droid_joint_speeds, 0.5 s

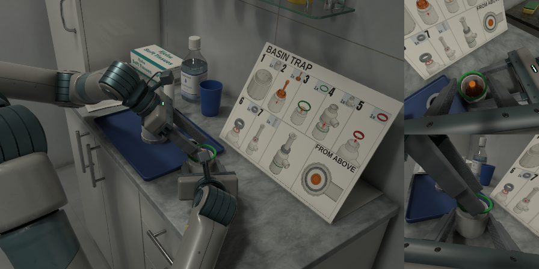R joints -10 38 13 130 -102 55 -30, 519 -269 29, 67 67 -33, 71 -71 0, 71. L joints 63 -6 -72 111 -149 91 51, 519 -269 86, 49 -51 -71, -73 -69 0, 70. Torso joints 646. Base. Camera -131 -787 660, 66 52 -54, 63 -77 2

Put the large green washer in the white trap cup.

[0.00, 0.00, 0.00, 0.00, 0.00, 0.00, 0.00, 0.52, -0.02, 0.01, -0.02, 0.00, -0.02, -0.02, 0.00, 0.53, 0.000, 0.000, 0.000, 0.000]
